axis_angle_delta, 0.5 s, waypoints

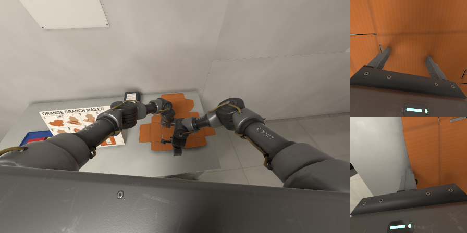R 371 22 827, 3 10 -99, 98 18 5, 0. L 560 76 816, 15 -1 -99, -8 -100 0, 94. Base. Head 4 56. Camera 116 5 1614, 56 4 -83, 7 -100 0

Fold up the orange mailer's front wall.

right position: 2.1 -0.1 3.6; rotation: 0.76 -0.64 -0.16 15.6
left position: -0.1 0.1 -1.1; rotation: 0.16 0.98 0.08 0.3; gripper: 9.4
base: 0.0 0.0 0.0
head: -0.1 0.0
